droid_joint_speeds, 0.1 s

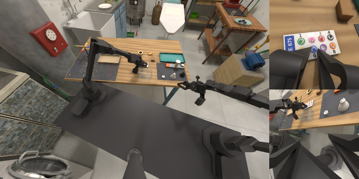R joints 46 -12 133 53 19 149, 301 -147 181, 31 69 -65, 60 -67 -43, 66. L joints 34 31 99 -41 24 -118, 537 218 23, 56 -6 -82, -11 -99 0, 14. Camera -144 25 691, 48 19 -85, 37 -93 0

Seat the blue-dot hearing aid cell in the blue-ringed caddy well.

[0.00, 0.00, 0.00, 0.00, 0.00, 0.00, 0.00, 0.01, 0.00, 0.00, 0.01, 0.01, 0.00, 0.71]
